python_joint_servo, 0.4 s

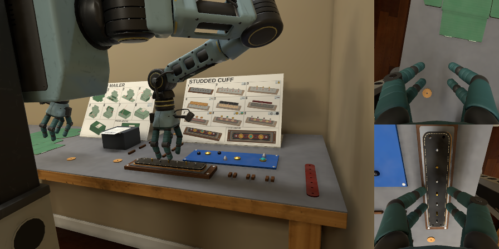R joints 91 57 -121 135 -112 69 85, 303 -178 56, -1 0 -100, -100 5 1, 37, tips 19 -27 131, 19 27 131, -19 27 132, -19 -27 131. L joints 83 71 -105 129 -114 93 68, 344 323 92, -4 34 -94, 99 12 0, 43, tips 19 30 131, 19 -30 131, -19 -30 131, -19 30 131. Torso joints 722. Base. Camera -368 -504 293, 91 35 -20, 35 -94 -6
right.servo_j([1.581, 0.993, -2.110, 2.359, -1.953, 1.203, 1.485])
right.gripper.move(0.037)
right.move_thumb(0.019, -0.027, 0.131)
right.move_index(0.019, 0.027, 0.131)
right.move_middle(-0.019, 0.027, 0.132)
right.move_ring(-0.019, -0.027, 0.131)
left.servo_j([1.445, 1.237, -1.835, 2.247, -1.984, 1.628, 1.184])
left.gripper.move(0.043)
left.move_thumb(0.019, 0.030, 0.131)
left.move_index(0.019, -0.030, 0.131)
left.move_middle(-0.019, -0.030, 0.131)
left.move_ring(-0.019, 0.030, 0.131)
torso.move(0.722)
base.move(0.000, 0.000, 0.000)

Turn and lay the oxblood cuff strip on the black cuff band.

right.servo_j([1.686, 1.347, -2.164, 2.409, -1.923, 1.235, 0.864])
right.gripper.move(0.021)
right.move_thumb(0.019, -0.018, 0.131)
right.move_index(0.019, 0.018, 0.131)
right.move_middle(-0.019, 0.017, 0.131)
right.move_ring(-0.019, -0.018, 0.131)
left.servo_j([1.445, 1.238, -1.835, 2.248, -1.984, 1.629, 1.184])
left.gripper.move(0.044)
